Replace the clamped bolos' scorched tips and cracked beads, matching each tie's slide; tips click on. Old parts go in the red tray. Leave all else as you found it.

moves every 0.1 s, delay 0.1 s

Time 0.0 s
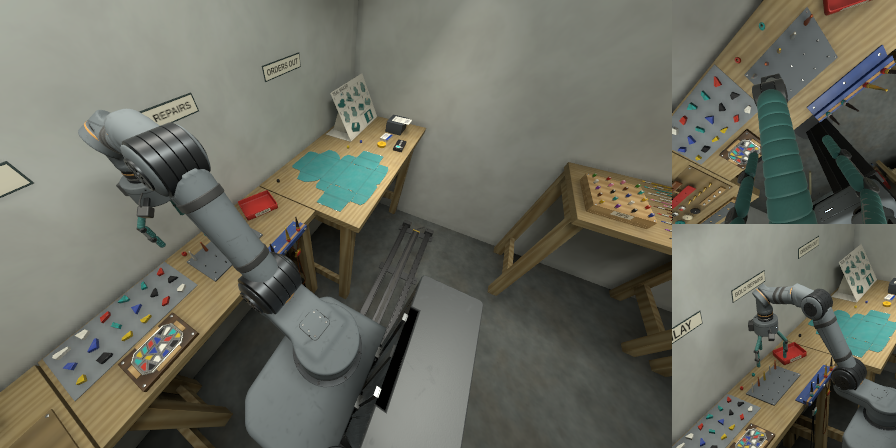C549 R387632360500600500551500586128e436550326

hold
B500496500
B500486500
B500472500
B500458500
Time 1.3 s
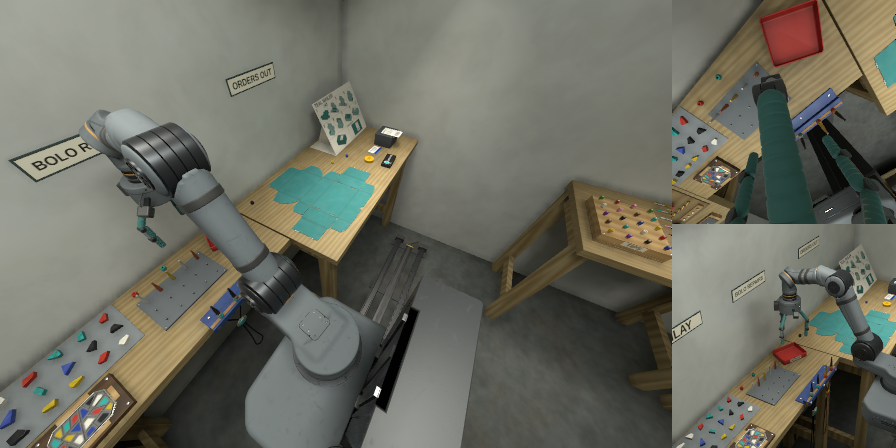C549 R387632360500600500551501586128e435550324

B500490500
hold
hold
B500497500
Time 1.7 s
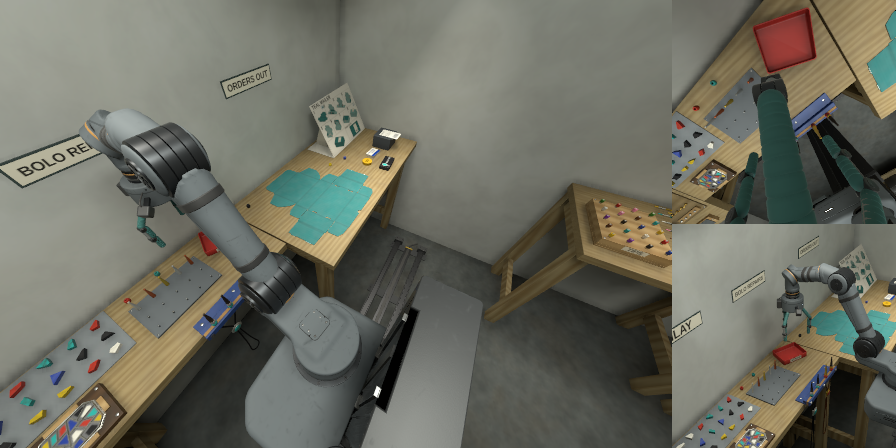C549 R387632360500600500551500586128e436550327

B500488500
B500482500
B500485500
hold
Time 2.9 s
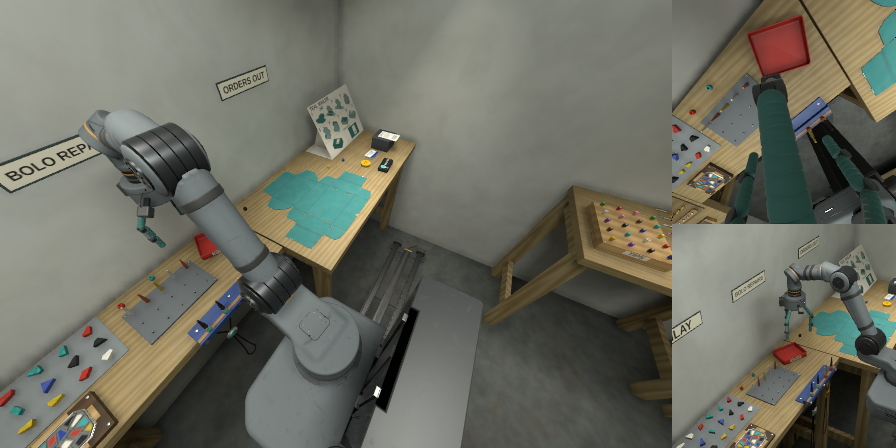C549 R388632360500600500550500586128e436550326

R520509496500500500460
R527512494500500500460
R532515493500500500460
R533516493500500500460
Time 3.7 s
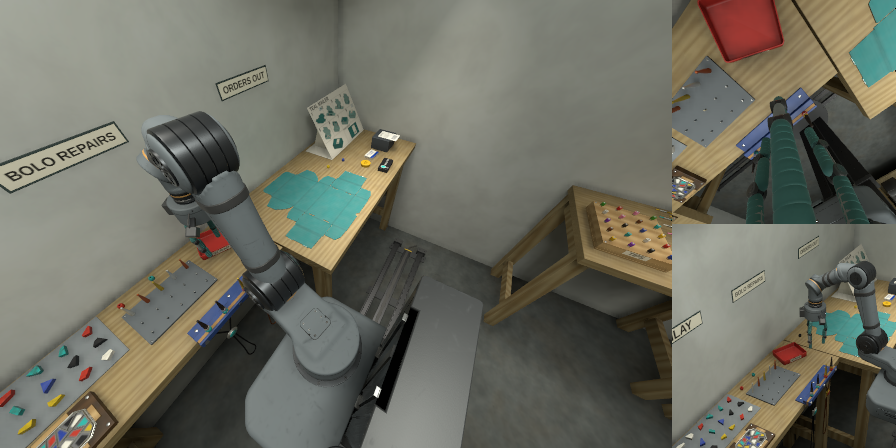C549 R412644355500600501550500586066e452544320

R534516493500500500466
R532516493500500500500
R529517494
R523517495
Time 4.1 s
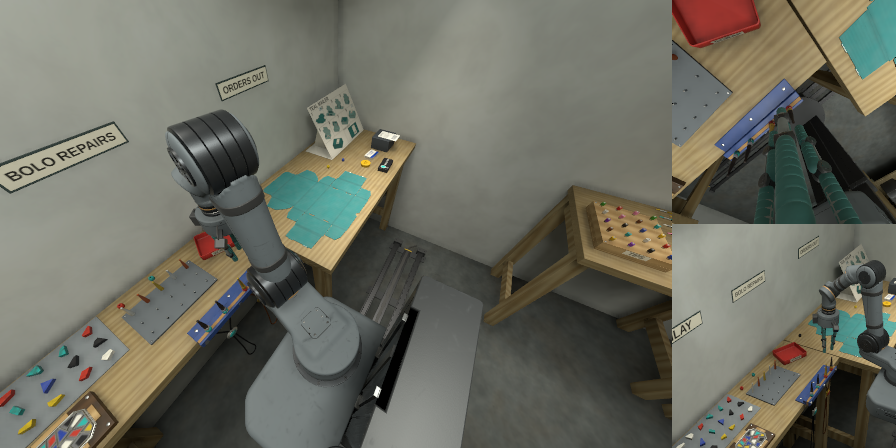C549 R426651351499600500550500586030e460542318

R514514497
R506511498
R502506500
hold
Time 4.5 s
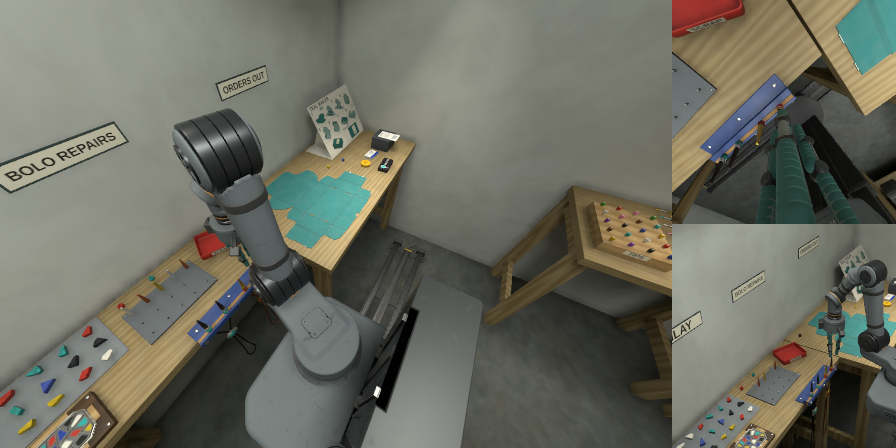C549 R432657350500600500550500586028e462542319

hold
hold
hold
R498508498
R497516496
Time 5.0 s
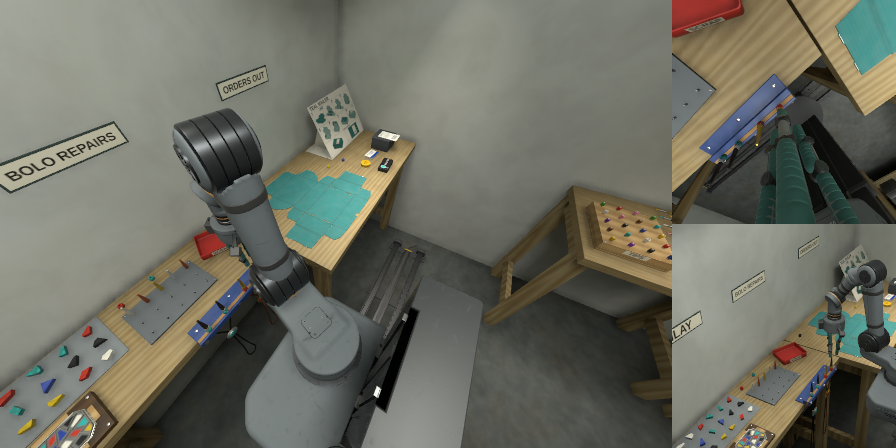C549 R432657350500600500551500586028e462542319

R498525497
R499530499
R500527500
R500520500
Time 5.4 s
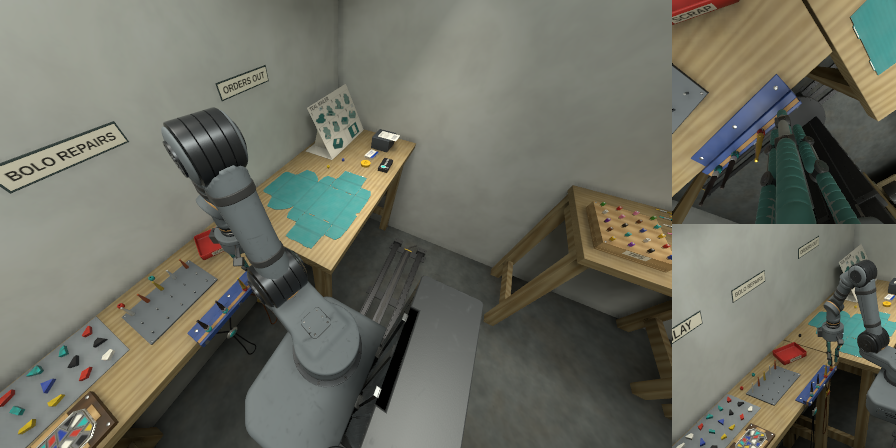C549 R431669349500600500551500586027e454544325

R500510500
hold
hold
R500499500500500500472
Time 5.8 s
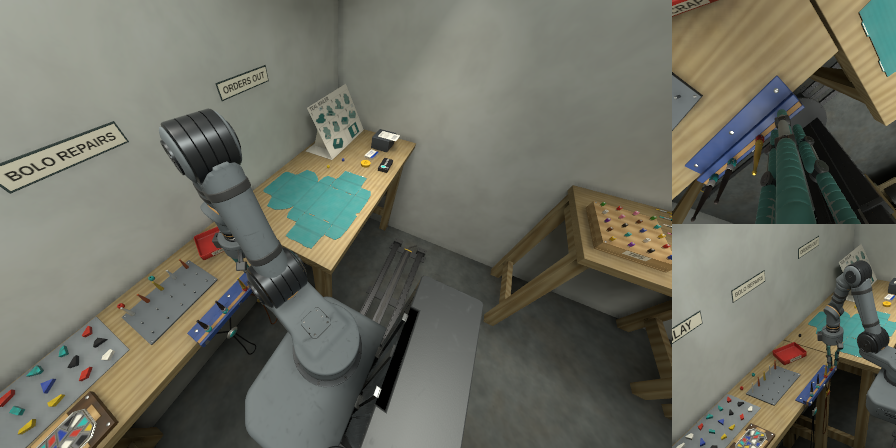C549 R431673349500600500551500586028e450546329

R500500500
hold
hold
hold
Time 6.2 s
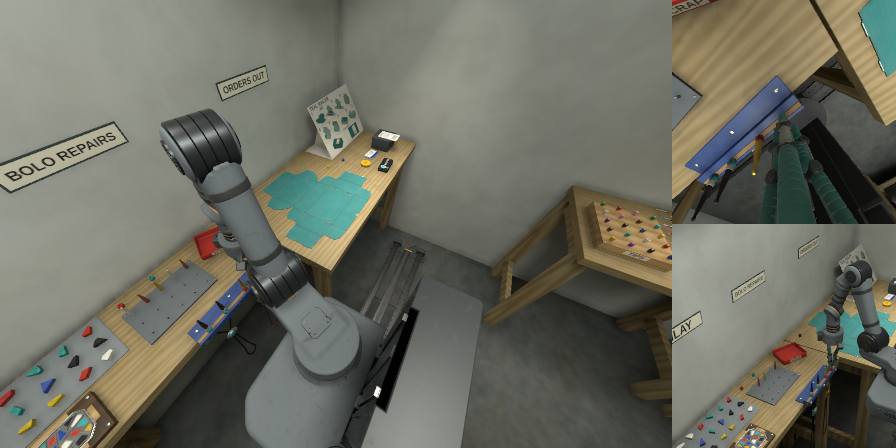C549 R431673349500600500551500586013e450546329

hold
hold
hold
hold
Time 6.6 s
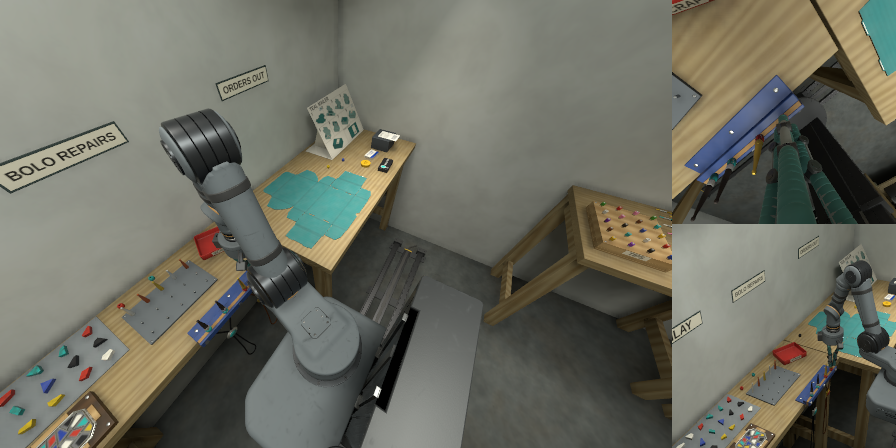C549 R431673349500600500551500586011e450546329

hold
R500494501
R500487501
R499478502
R496474505
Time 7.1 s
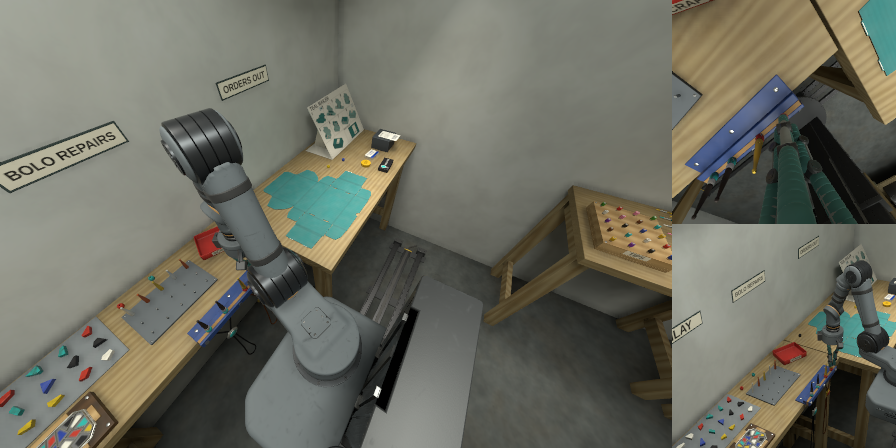C549 R432672349501600499551500586011e452546328

R487484515
R477495526
R470502534
R467504537
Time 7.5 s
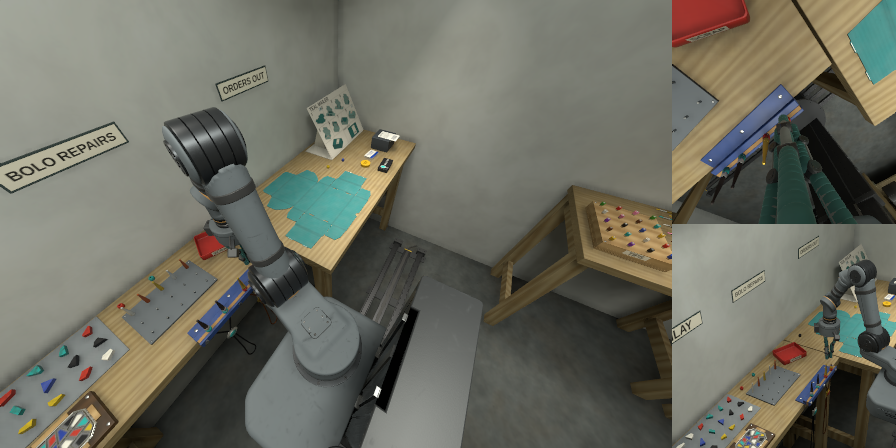C549 R426664356500600500551500586011e452545328

R466505538
R465506539
R464506540
R465506540
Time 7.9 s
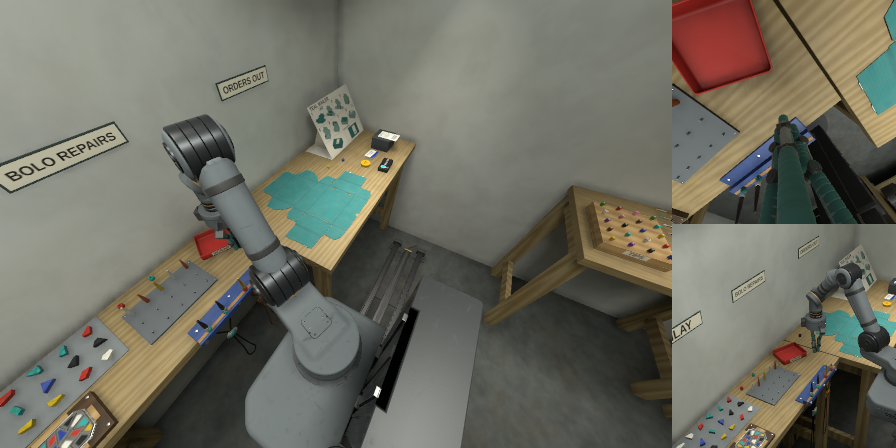C549 R411667372501600499551500586011e441554340

R465506540
R466506539
R467506537
R469507534
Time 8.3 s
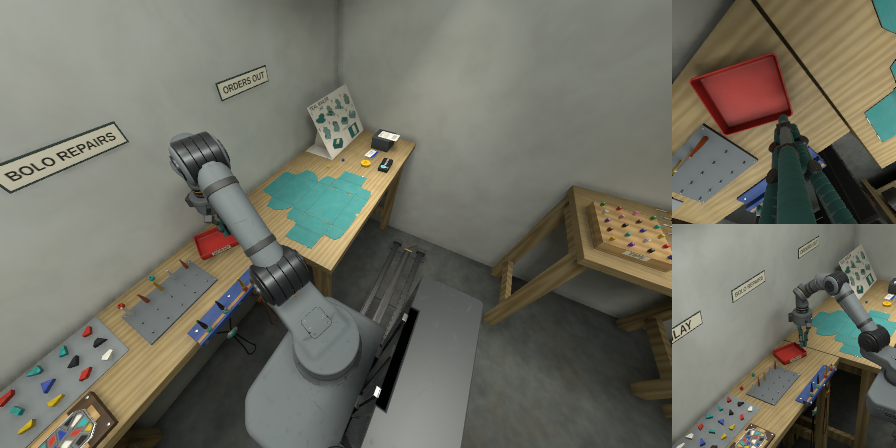C549 R396669389501600499551500586011e431568352

R477510526
R486512516
R493508507
R498503502
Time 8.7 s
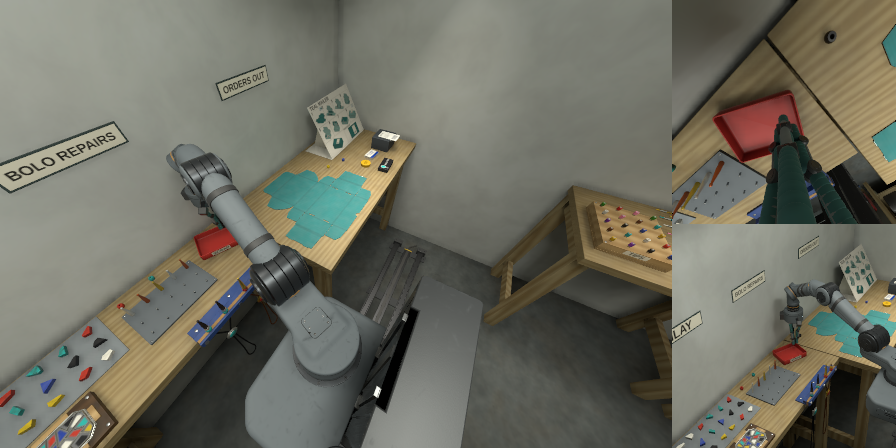C549 R386674400501600499550500586011e425583359

hold
hold
hold
R500506501
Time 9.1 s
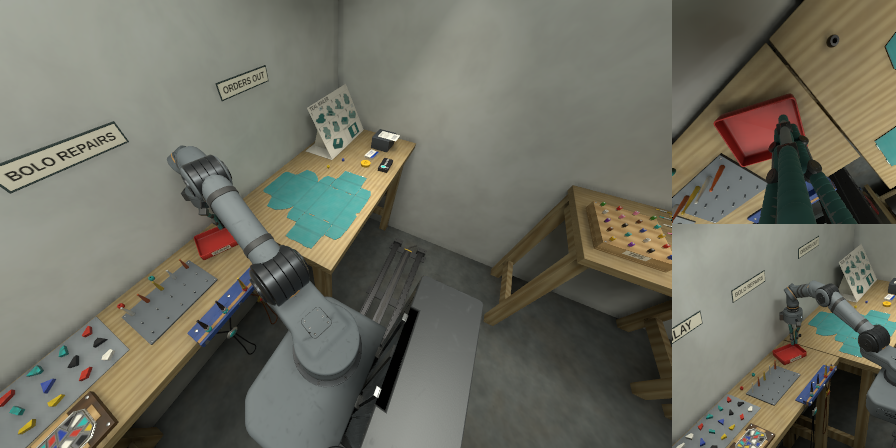C549 R386675401500600500550500586011e424584359

R500512501
R500518500
R500521500
R499517500
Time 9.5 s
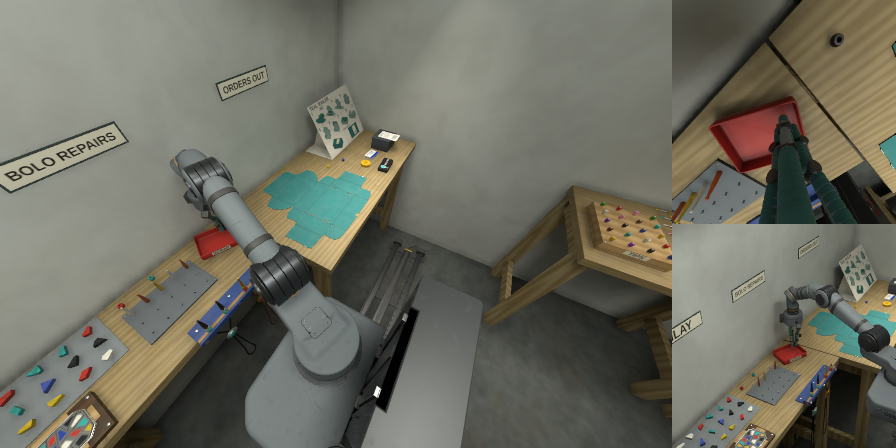C549 R386680401500600500550500586011e424586360

R500511500
R500504500
R500501500
R500500500
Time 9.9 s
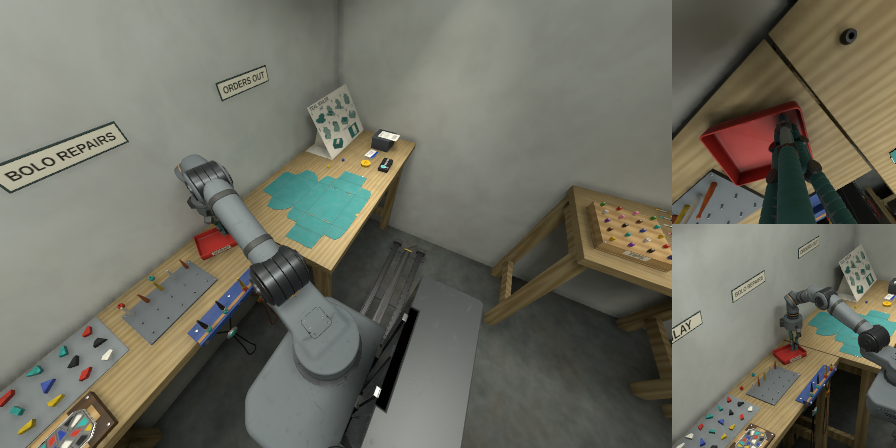C549 R386685401500600500550500586011e423589361

hold
R500500500500500500510
R500500500500500500509
hold
hold
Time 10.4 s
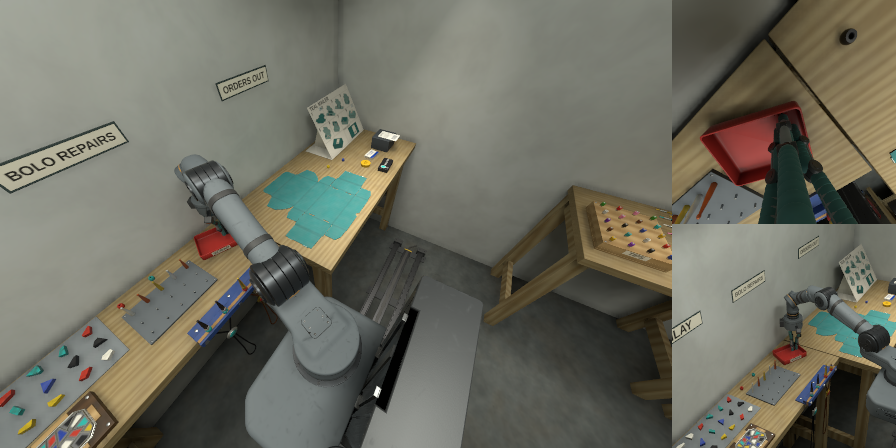C549 R386685401500600500550500586016e423589361

R500498500
R500488500
R500477500
R500467500
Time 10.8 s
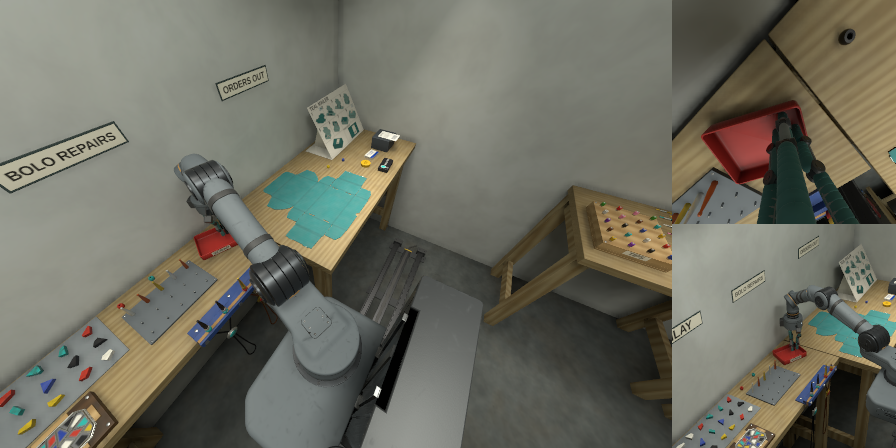C549 R386683401500600500550500586020e423588360

R499462497
R493467487
R485477474500500499508
R477488461
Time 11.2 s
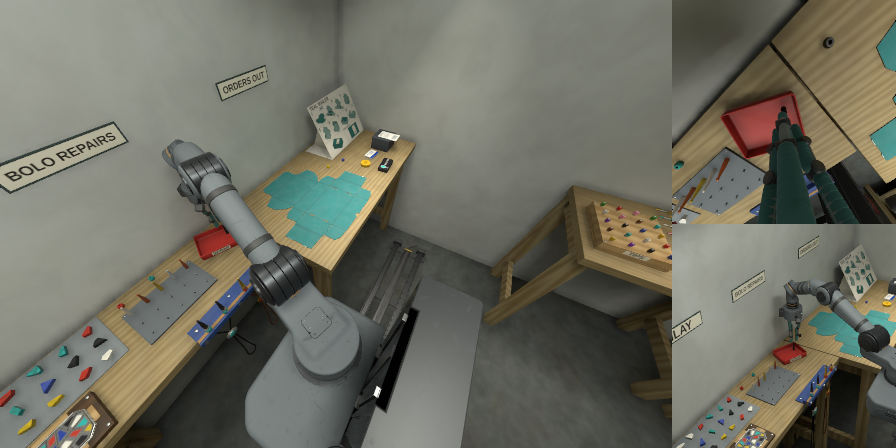C549 R384668399500600500550500586020e424581357

R473495454
R472499452
R472499452
R472500452
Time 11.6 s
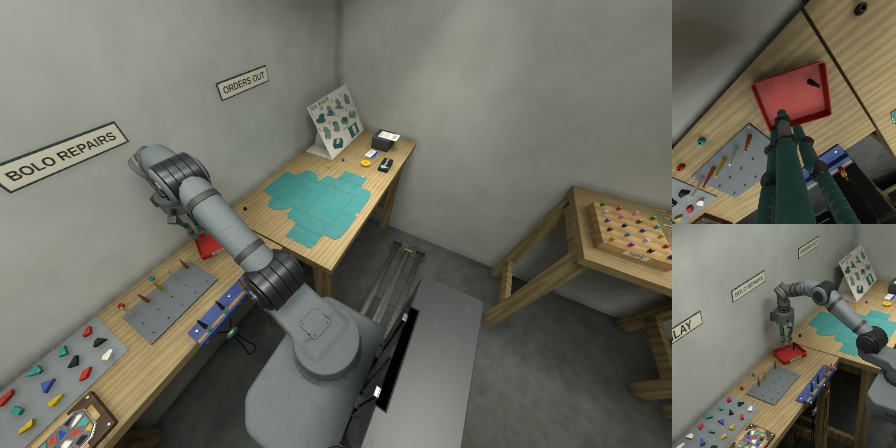C549 R373665380500600501550499586028e418575345

R471500452
R471500451
R472500452
R473500453
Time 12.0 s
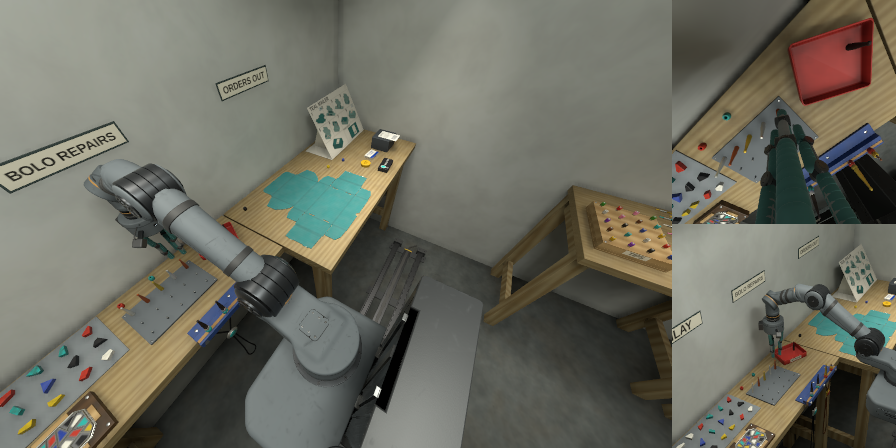C549 R361664359501600500551499586028e410573332

R474502456
R481507468
R489511483
R496507494
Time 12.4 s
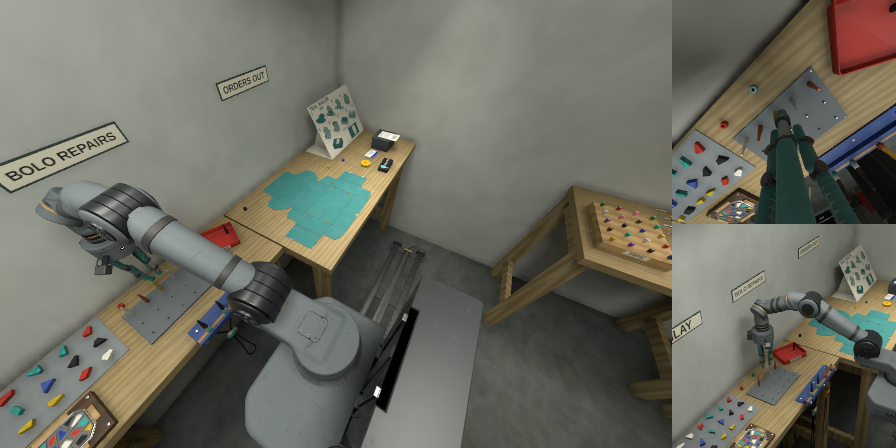C549 R350666341501600501551499586028e403576322

R499502499
hold
hold
hold
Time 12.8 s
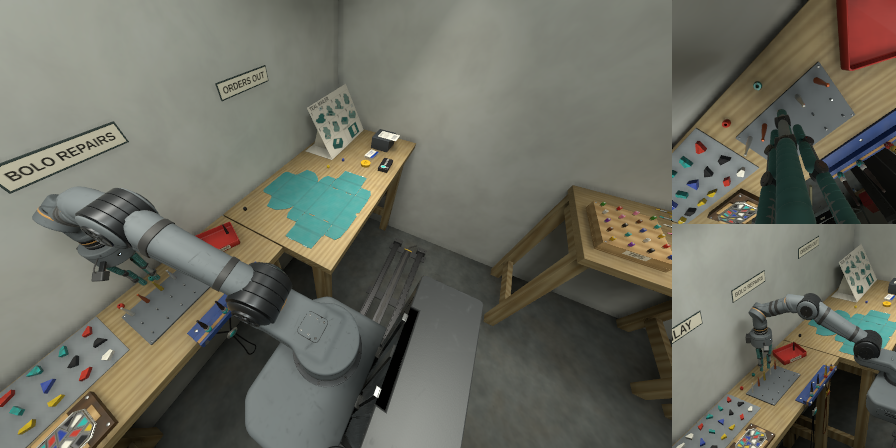C549 R349668339501600500551500586028e402577320

hold
R500495498500495500497
R499492495500490500500
R499498495500488500500
R500506498500489500500
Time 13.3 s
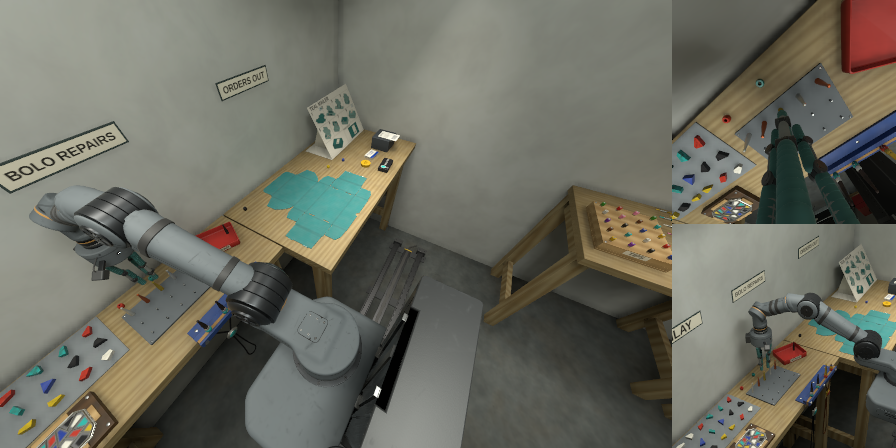C549 R349666338500600500544500590025e402576320

R500507500
R500503500500498500500
hold
hold
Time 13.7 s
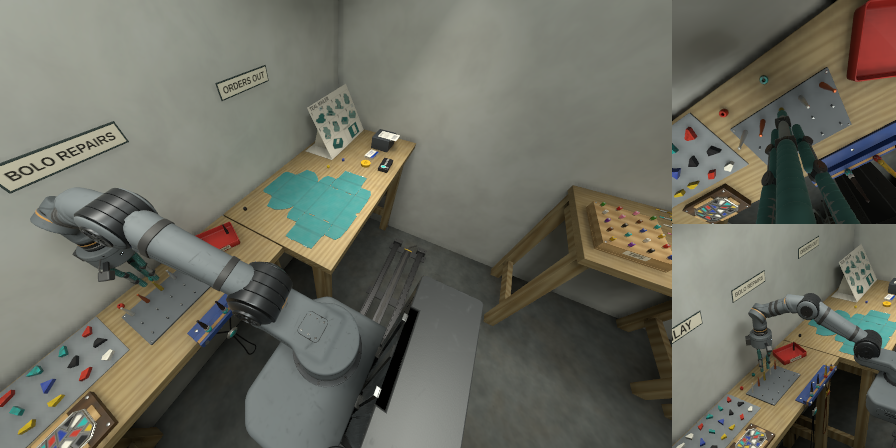C549 R349668338501600500535500594025e402577320

hold
R499508499
R499518499
R500528499
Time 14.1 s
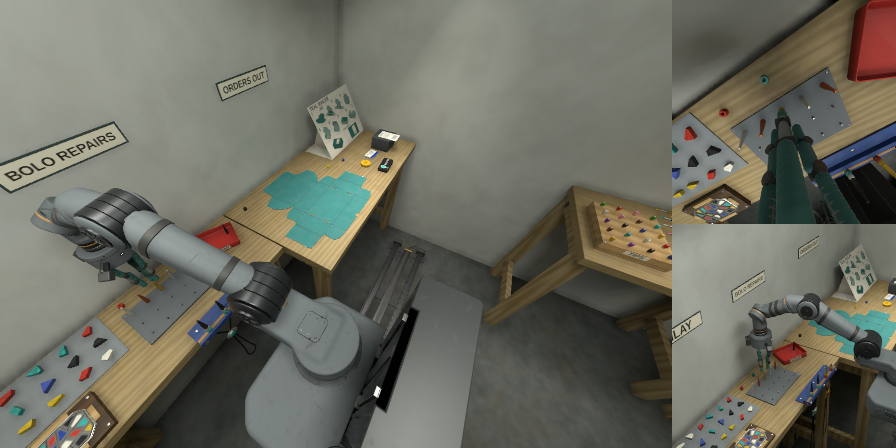C549 R348669338500600500534499594025e402577320

R500531500
R500526500
R500518500
R500509500
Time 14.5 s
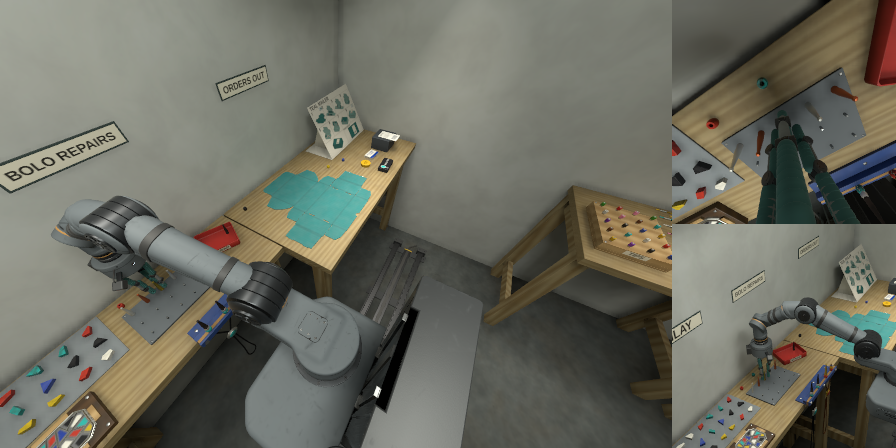C549 R349681337501600500535499594025e399582320

hold
hold
R500500500500500500475
hold
hold
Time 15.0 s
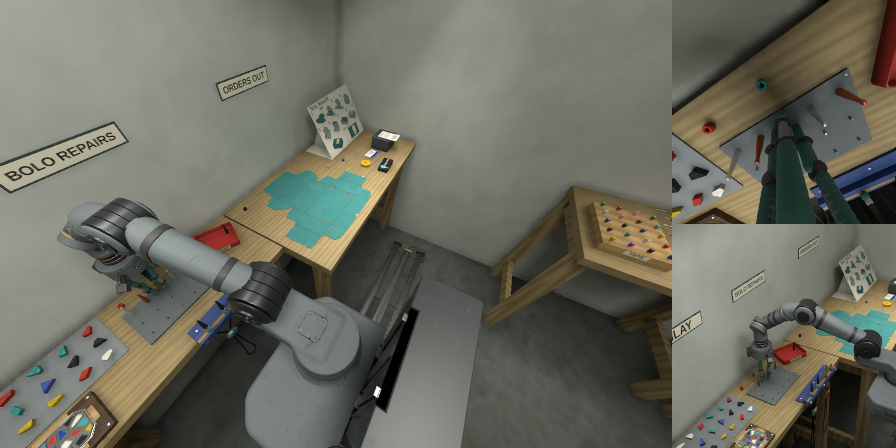C549 R348684337500600500534500594025e399583321

hold
hold
hold
hold
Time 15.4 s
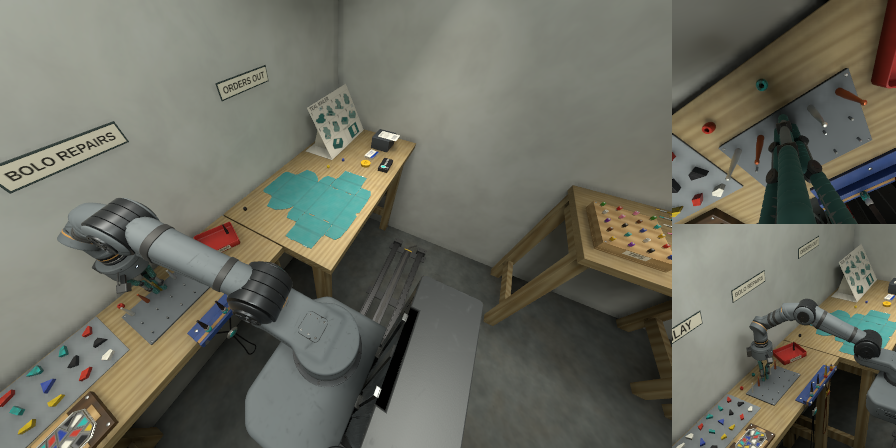C549 R348684337501600500534499594011e399584321

hold
hold
hold
R500490500
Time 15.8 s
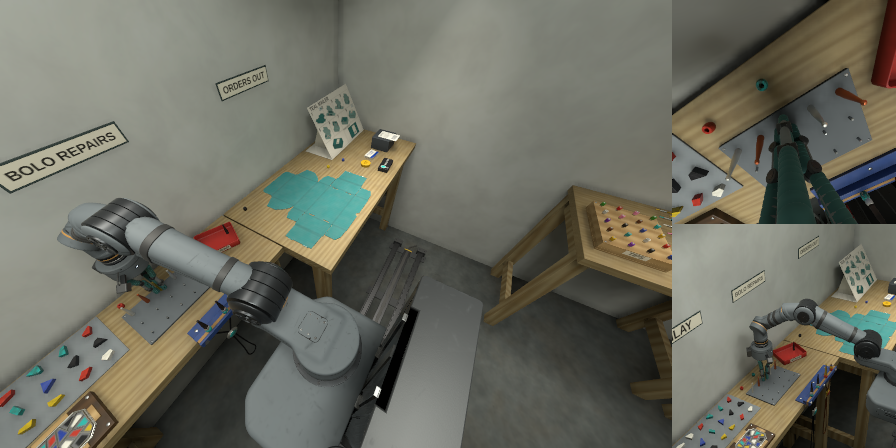C549 R348684337501600500534499594011e399584320

R503480501
R514475502
R527475504
R540480506
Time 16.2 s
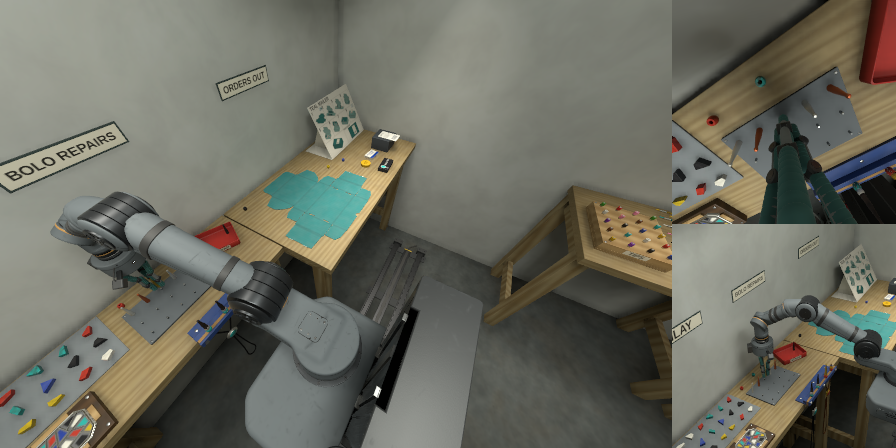C549 R351677338500600501534499594011e402578320

R548486507
R551490508
R552491507
R552491507
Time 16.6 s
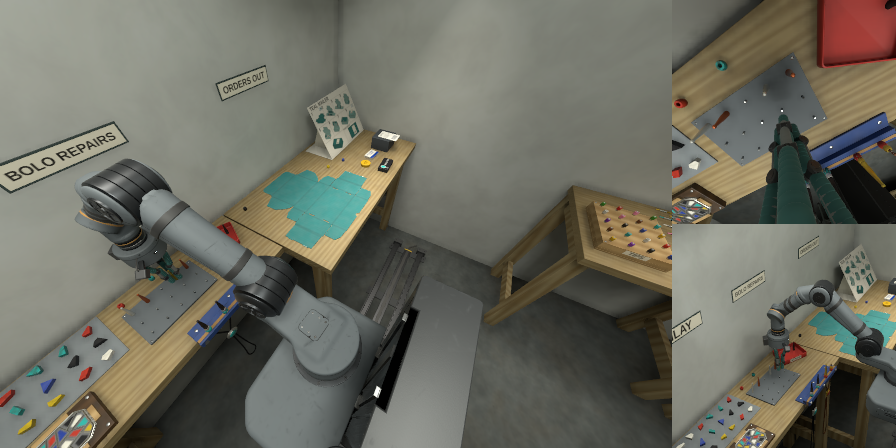C549 R370669341499600501534500594010e417562322

R552491507
R552491508499500499500
R552491508
R552491508
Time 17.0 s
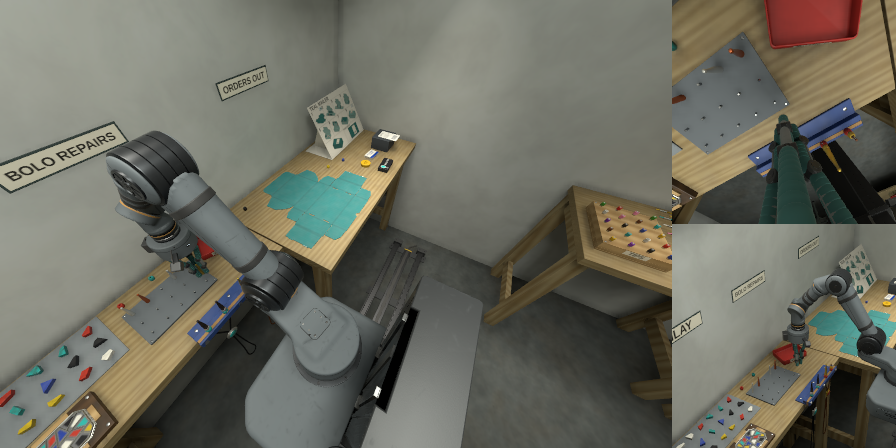C549 R393665344499600501534500594010e433551324

R551491507
R551491507
R550492508
R545497507
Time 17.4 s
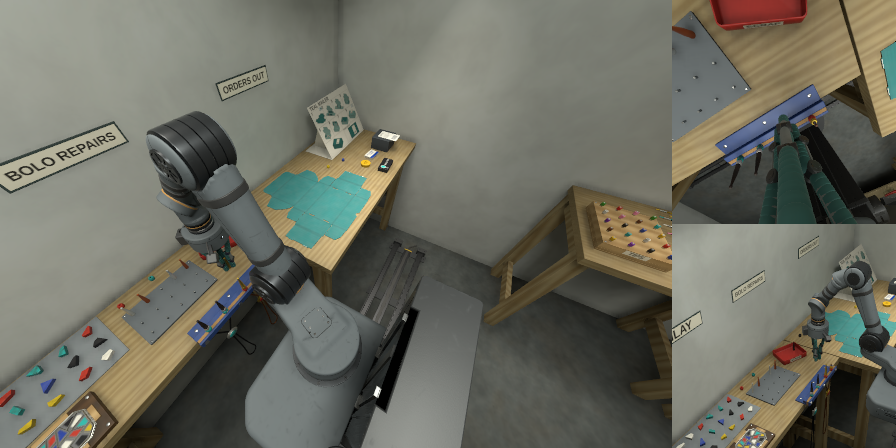C549 R416661347499600500534500594010e452545324

R536502506
R520509504
R507514501
R501510500
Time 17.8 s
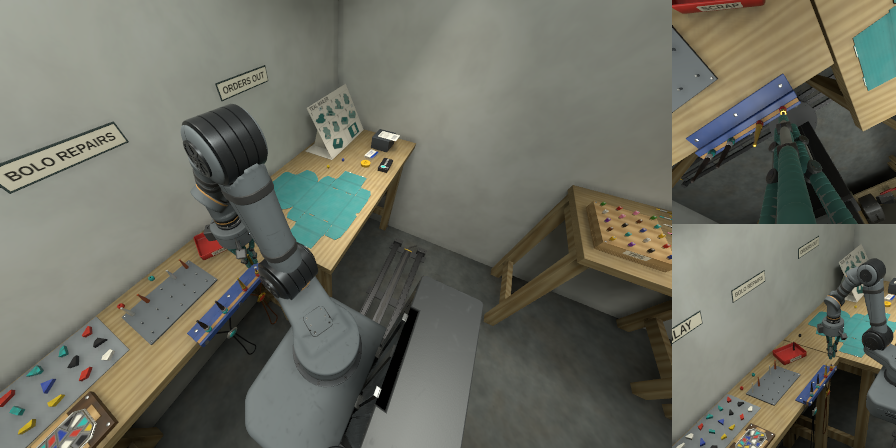C549 R431662349499600500534500594010e461543325

R499503500
hold
hold
hold
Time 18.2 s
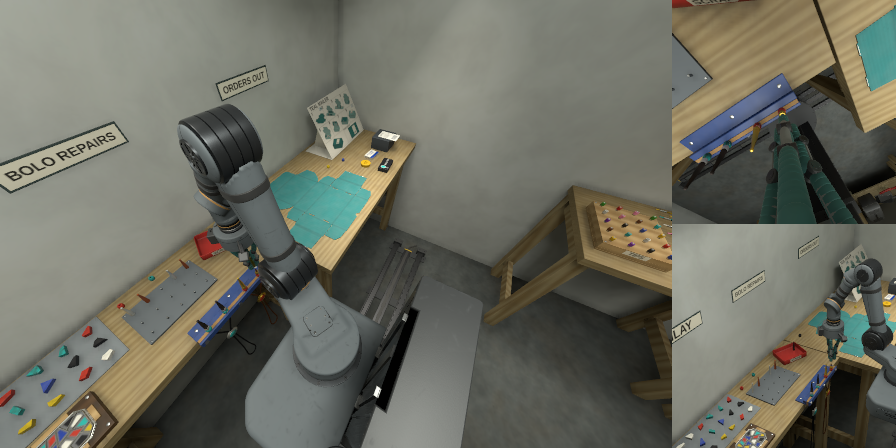C549 R431664349500600500535500594010e459544326

hold
hold
R500507500
R499513499
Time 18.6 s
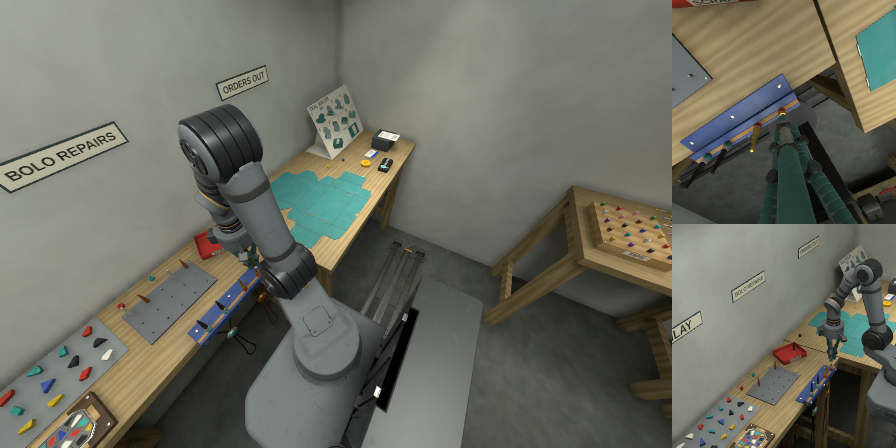C549 R431664349500600500535500594010e460544326

R499515499
R500513500
R501512500
R499513501
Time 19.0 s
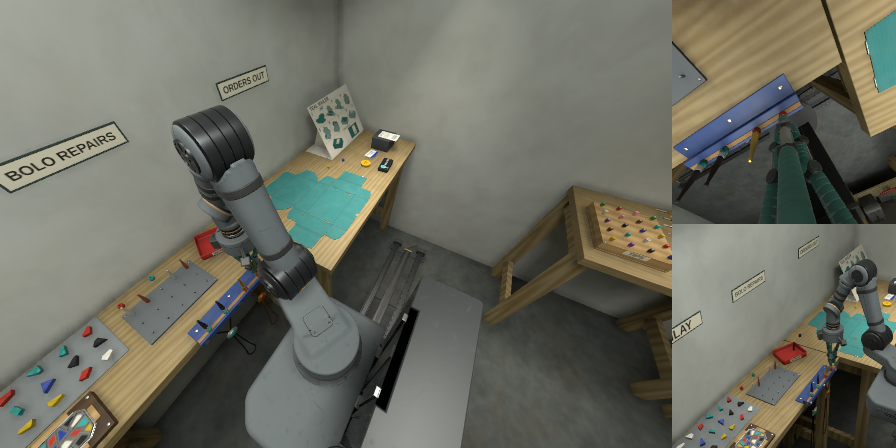C549 R431670349501600500535500594011e455545330

R499513501
R499513501
hold
R499511501
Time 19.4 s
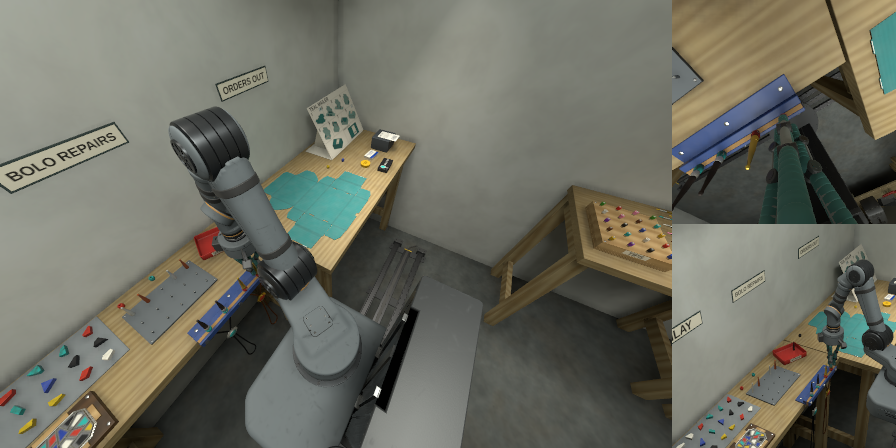C549 R431673350500600500535500594011e451547332

hold
hold
R499504501
R499499501
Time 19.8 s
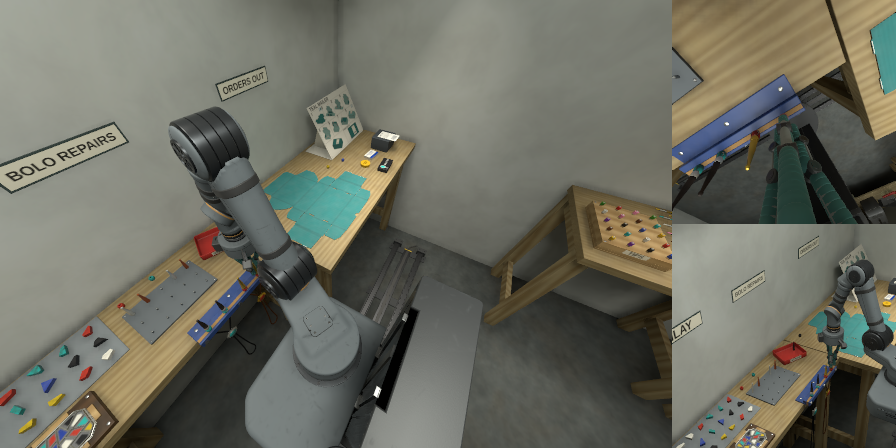C549 R431673350500600500535500594010e451547332

R499497501
hold
hold
R499497501501500500510
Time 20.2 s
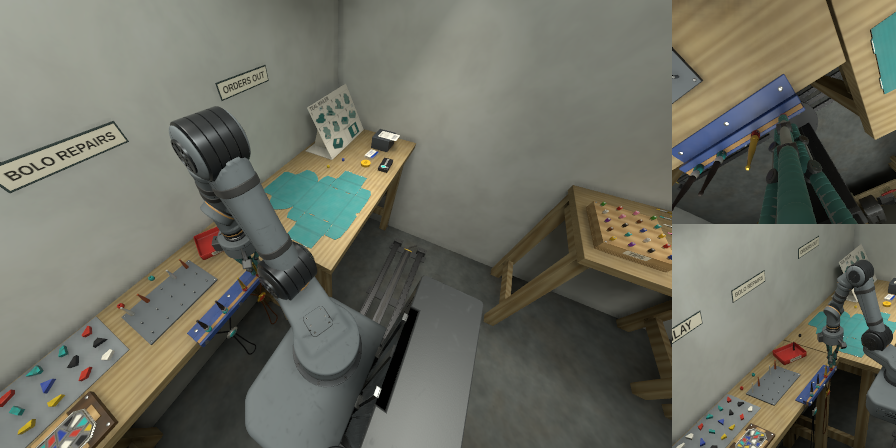C549 R431673349500600500535500594011e453546331

R499497501500500500509
R499498501500500501500
hold
R500499500
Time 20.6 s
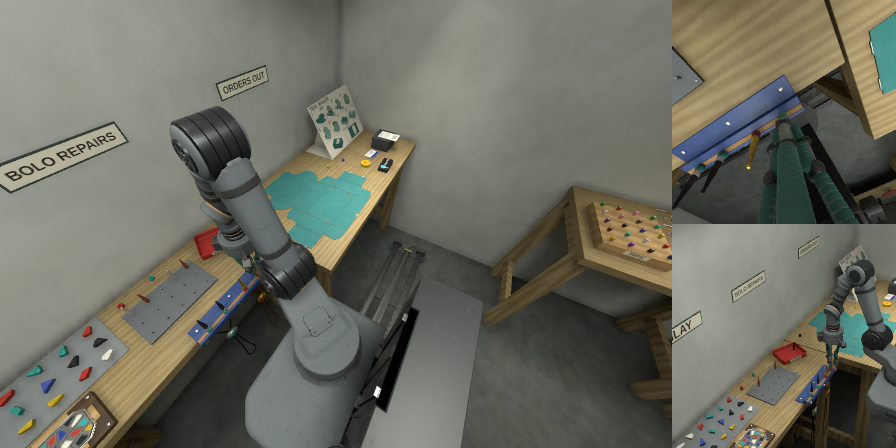C549 R431672349500600500535500594020e453546331

R500495499
R501491499
R501490500
R501491500
